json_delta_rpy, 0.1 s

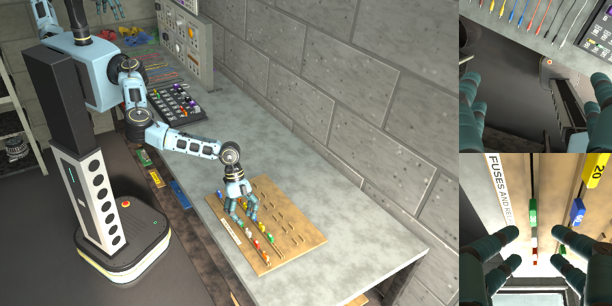R -41 -812 924, -20 -41 -89, 90 -44 0, 33, tips 18 -25 131, 19 25 131, -19 25 131, -19 -24 131. L 401 270 1262, 0 0 -100, 0 -100 0, 112, tips 19 66 131, 19 -66 131, -19 -66 131, -19 66 131. Base. Camera -718 -1222 1828, 64 44 -63, 58 -82 1

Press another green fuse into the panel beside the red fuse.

{"right": {"position": {"x": -1.0, "y": 0.6, "z": -7.0}, "rotation": {"roll": -0.2, "pitch": -0.1, "yaw": 0.0}, "grip": 0.21, "thumb": {"thumb_x": 0.0, "thumb_y": 3.0, "thumb_z": -0.5}, "index": {"index_x": 0.0, "index_y": -2.6, "index_z": 0.0}, "middle": {"middle_x": 0.0, "middle_y": -2.1, "middle_z": 0.0}, "ring": {"ring_x": 0.0, "ring_y": 2.2, "ring_z": 0.0}}}
